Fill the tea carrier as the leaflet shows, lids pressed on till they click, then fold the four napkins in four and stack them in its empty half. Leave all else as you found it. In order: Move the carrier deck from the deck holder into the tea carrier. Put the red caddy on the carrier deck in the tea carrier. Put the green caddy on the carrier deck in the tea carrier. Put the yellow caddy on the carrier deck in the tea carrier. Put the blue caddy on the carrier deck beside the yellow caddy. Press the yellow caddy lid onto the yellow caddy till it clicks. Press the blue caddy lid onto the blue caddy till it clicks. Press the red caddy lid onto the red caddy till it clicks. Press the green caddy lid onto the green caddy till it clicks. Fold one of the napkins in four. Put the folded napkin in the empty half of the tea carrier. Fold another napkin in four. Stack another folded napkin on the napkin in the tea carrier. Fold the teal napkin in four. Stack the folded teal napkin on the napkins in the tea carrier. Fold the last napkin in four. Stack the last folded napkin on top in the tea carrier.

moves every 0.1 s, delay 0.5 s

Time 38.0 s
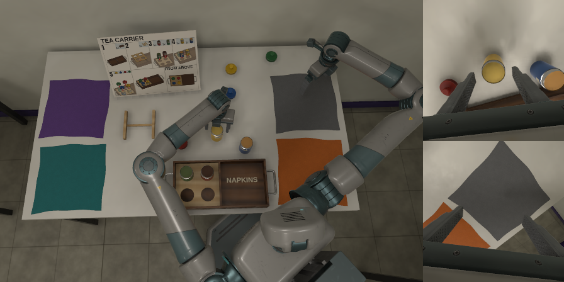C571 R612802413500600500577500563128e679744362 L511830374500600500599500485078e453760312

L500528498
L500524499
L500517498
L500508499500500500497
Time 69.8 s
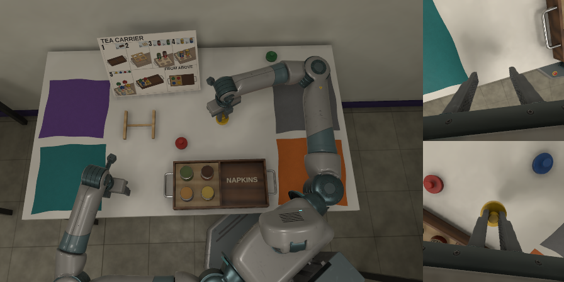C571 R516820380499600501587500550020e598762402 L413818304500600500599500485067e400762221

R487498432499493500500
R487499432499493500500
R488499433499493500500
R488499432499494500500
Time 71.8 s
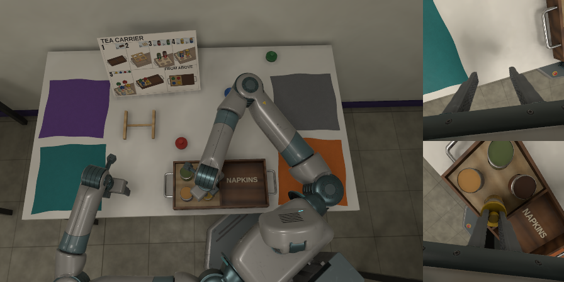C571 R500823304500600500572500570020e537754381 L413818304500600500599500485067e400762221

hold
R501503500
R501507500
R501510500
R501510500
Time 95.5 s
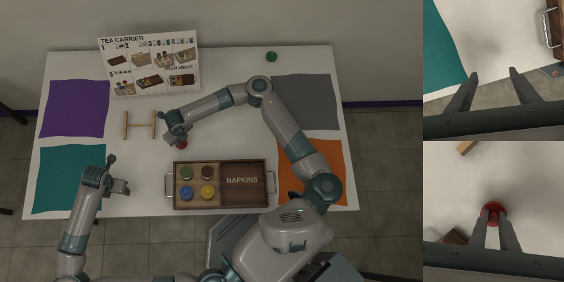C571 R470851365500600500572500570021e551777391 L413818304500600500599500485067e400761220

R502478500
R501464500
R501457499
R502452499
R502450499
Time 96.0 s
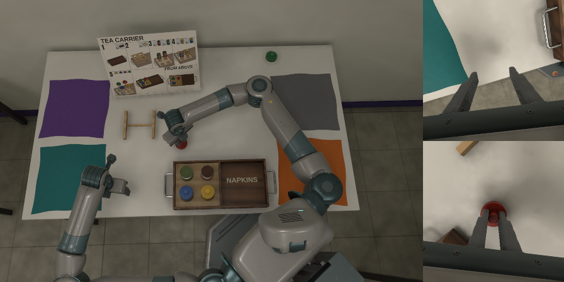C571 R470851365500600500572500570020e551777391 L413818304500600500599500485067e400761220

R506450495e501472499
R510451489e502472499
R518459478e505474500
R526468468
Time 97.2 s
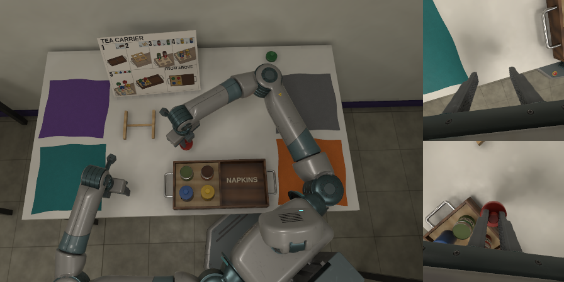C571 R480818353499600501572500570020e555757392 L413818304500600500599500485067e400761220

R521513475e495503498
R512516487e497509500
R506513495e499510501
Re500508501
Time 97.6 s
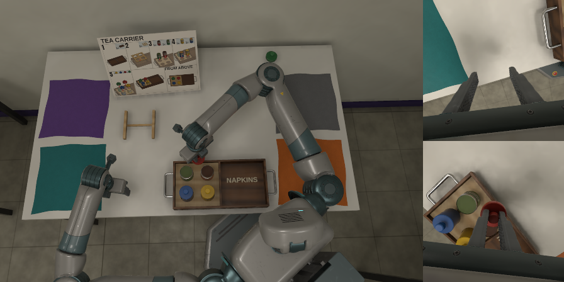C571 R492818337499600501572500570020e556756392 L413818304500600500599500485067e400761220

R502503499
hold
hold
hold
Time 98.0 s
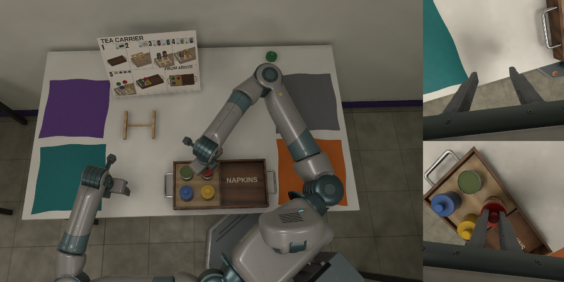C571 R500822327500600500572500570020e554757392 L413818304500600500599500485067e400761221

R501503500
R500506501
R500509501
R501509500
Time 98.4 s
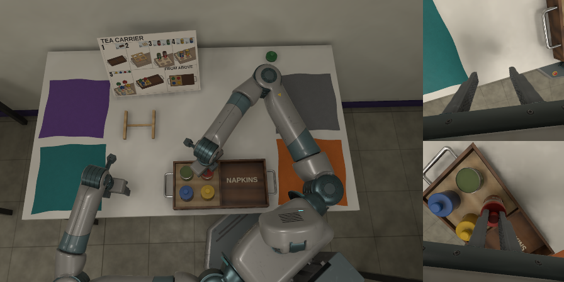C571 R500824327500600500572500570020e554758392 L413818304500600500599500485067e400761221

R501508500
R502508499
R501509500
R501511500
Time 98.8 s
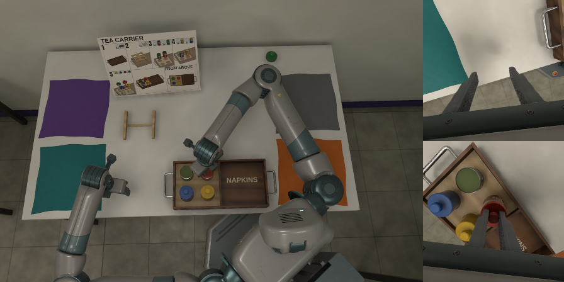C571 R500825327500600500572500570020e554759392 L413818304500600500599500485067e400761220

R501514500
R501509500
R502510500
R501512500
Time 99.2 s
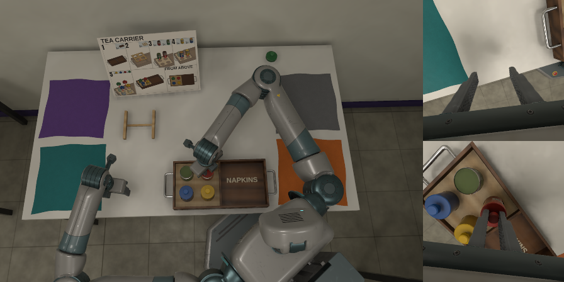C571 R500827327500600500572500570021e554761392 L413818304500600500599500485067e400761220

hold
hold
hold
hold
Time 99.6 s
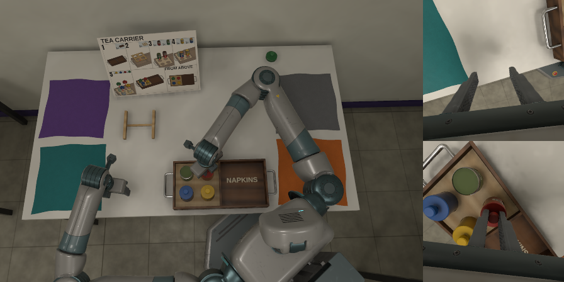C571 R500829327500600500572500570021e554762392 L413818304500600500599500485067e400761221

R501507500
R501502500
R501497500
R501493500
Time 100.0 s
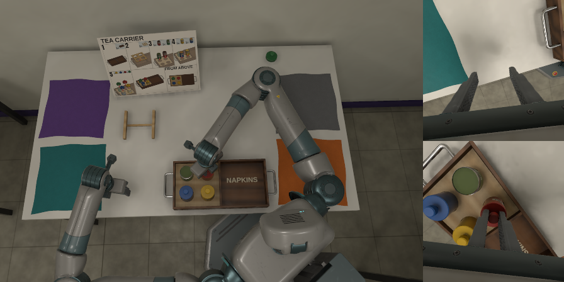C571 R500829327500600500572500570021e554762392 L413818304500600500599500485067e400761221

hold
R502493500
hold
hold
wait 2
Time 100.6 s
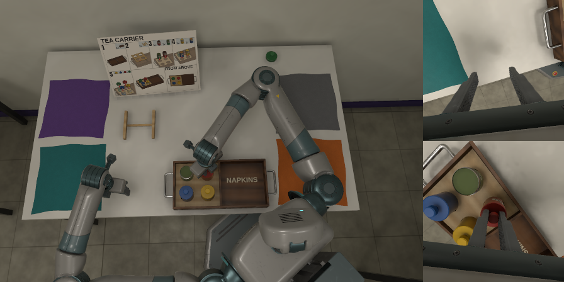C571 R500829327500600500572500570021e554762392 L413818304500600500599500485067e400762221

R501501499
R501503499
R501505499
R501505500
hold
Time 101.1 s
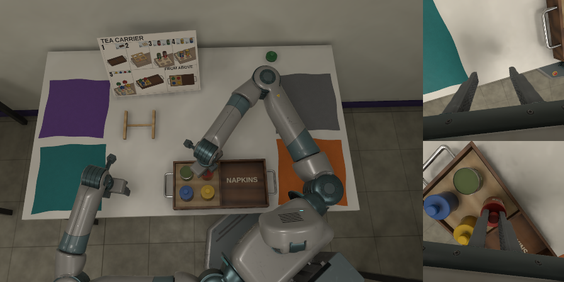C571 R500827327500600500572500570021e554761392 L413818304500600500599500485067e400761220

R502501500
hold
hold
R502500500500500500520
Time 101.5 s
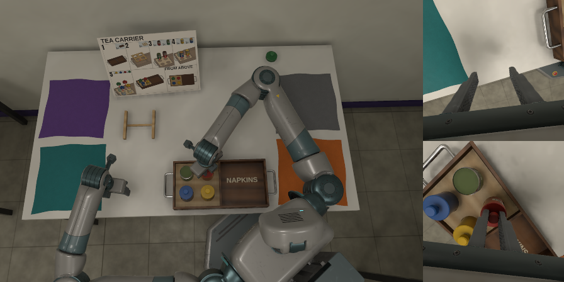C571 R500829327500600500572500570021e554762392 L413818304500600500599500485067e400761220

R502499500
hold
hold
R501499500
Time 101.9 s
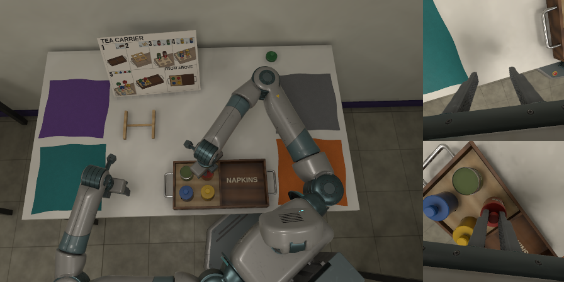C571 R500829327500600500572500570021e554762392 L413818304500600500599500485067e400761220

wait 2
R501489500
R502479502
R508471512500502500500
R515471525500504500500
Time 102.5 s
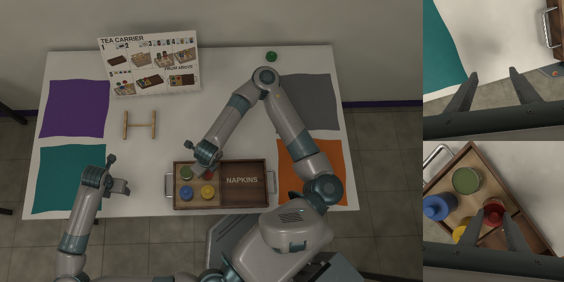C571 R500829327500600500572500570041e554762392 L413818304500600500599500485067e400761221

R523480541500507500500
R530490554500509500500
R534499562500510500500
R535503565500510500500
R536504565500511500500e570509513
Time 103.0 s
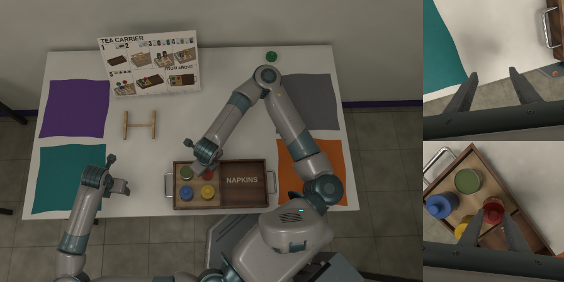C571 R500824328500600500572500569041e555759392 L413818304500600500599500485067e400761221

R536504565501511500500e568508509
R536504566501511500500e566507505
R535504566501511500500
R535504566500511500500
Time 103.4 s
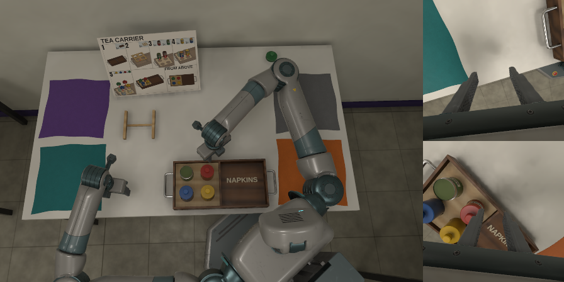C571 R508819343500600500578501563041e573758398 L413818304500600500599500485067e400761221

R535504566500511500500
R536504565501510499500
R536505564501510499500
R535505563501510499500
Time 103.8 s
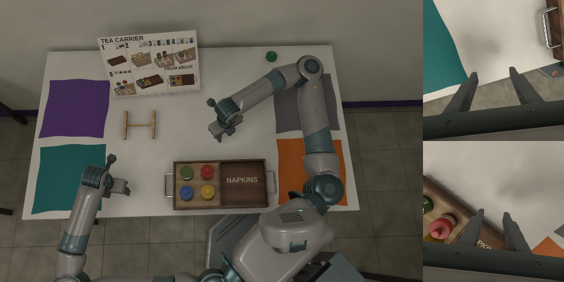C571 R519821364499600499585501553041e596761402 L413818304500600500599500485067e400761220

R534506563501509500500e535504493
R534505563501509500500
R534505562501509500500
R534506560501508500500
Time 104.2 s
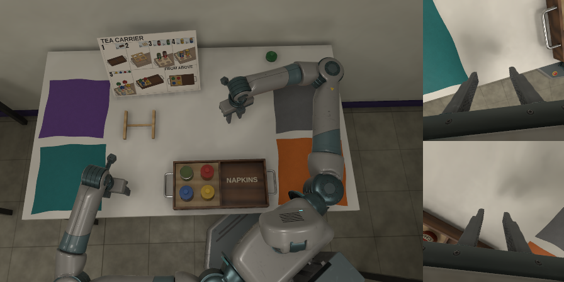C571 R530822385499600499590501543041e614764401 L413818304500600500599500485067e400761220

R534507560501508500500
R533507559501507500500
R533507559501507500500
R533507559501507500500e503501499
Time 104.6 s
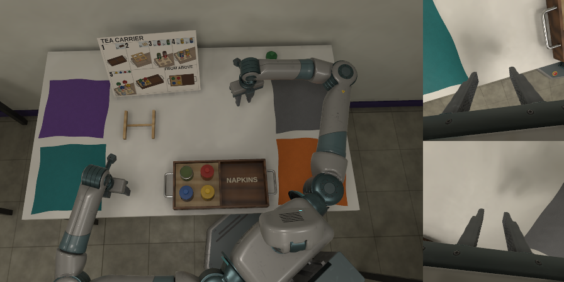C571 R541825406500600499594501533041e626765399 L413818304500600500599500485067e400762220

R533507559501507500500
R533506559501507500500
R533507558501507499500
R533507558501508499500
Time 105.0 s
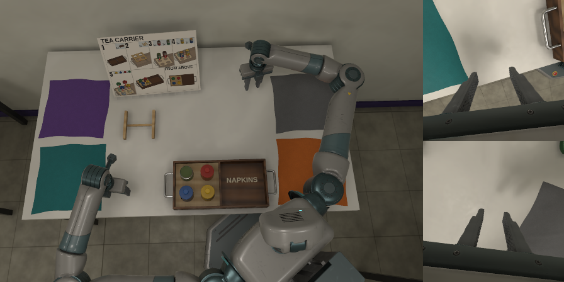C571 R552827426499600499597501524041e632767397 L413818304500600500599500485067e400762220

R533507558501508500500
R532507559502507500500
R531508557502507500500
R527512550502506499500e461501509
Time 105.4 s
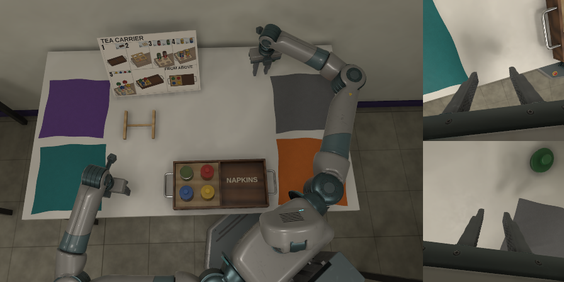C571 R563829445499600499599501517041e633768397 L413818304500600500599500485067e400761220

R521517541501505499500
R513520527
R506521515
R501516506
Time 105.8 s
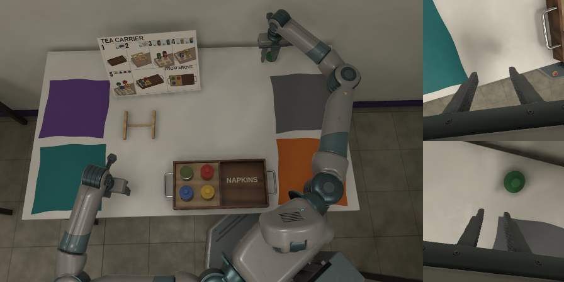C571 R574832464499600499600501508041e628769399 L413818304500600500599500485067e400762220

R500509502
hold
R499500499501500500500
hold
